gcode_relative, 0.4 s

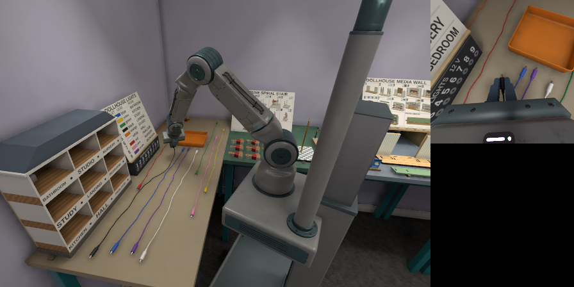R 642 -63 869, 44 -32 -84, -60 -80 0, 11. Base. Camera -57 652 1426, 45 -75 -49, -86 -52 2

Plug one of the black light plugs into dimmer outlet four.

G91 G1 X-12.8 Y57.8 Z-0.3 A0.8 B1.1 C22.8 S0.0
